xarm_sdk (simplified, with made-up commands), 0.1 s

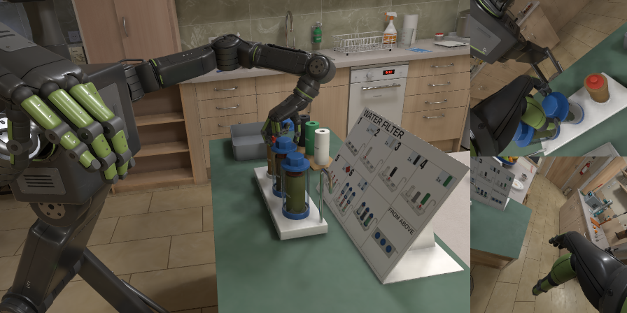R 309 -383 462, 0 0 -100, 100 0 0, 96, tips 15 -12 123, 21 106 124, 4 106 125, -13 107 122, -28 104 102. L 473 271 208, 1 -1 -100, 97 23 1, 59, tips 15 -10 125, 23 -83 125, 7 -83 125, -10 -40 66, -21 -39 59. Base. Camera 543 -652 595, -21 88 -42, 98 19 -9
right.set_servo_cartesian([309.3, -383.2, 462.0, -179.9, -0.1, 90.0])
right.set_gripper_position(850)
right.move_thumb(14.9, -12.0, 123.1)
right.move_index(21.1, 105.6, 124.2)
right.move_middle(3.9, 106.3, 125.3)
right.move_ring(-12.5, 106.7, 121.6)
right.move_little(-28.2, 104.4, 102.2)
left.set_servo_cartesian([473.0, 271.2, 208.1, 179.6, 0.5, 103.3])
left.set_gripper_position(519)
left.move_thumb(15.1, -9.8, 124.6)
left.move_index(23.3, -83.4, 125.5)
left.move_middle(6.7, -83.3, 125.4)
left.move_ring(-9.9, -40.0, 66.1)
left.move_little(-21.3, -38.8, 59.4)
base.move(0.0, 0.0, 0.0)

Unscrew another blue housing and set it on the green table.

right.set_servo_cartesian([309.3, -382.9, 462.1, -180.0, 0.0, 90.0])
left.set_servo_cartesian([472.7, 271.5, 208.0, 179.6, 0.5, 103.3])
left.set_gripper_position(505)
left.move_thumb(15.1, -11.8, 124.7)
left.move_index(23.3, -80.8, 125.5)
left.move_middle(6.7, -80.8, 125.4)
left.move_ring(-10.1, -39.9, 65.8)
left.move_little(-21.0, -38.8, 59.4)
base.move(-0.1, 0.0, 0.0)
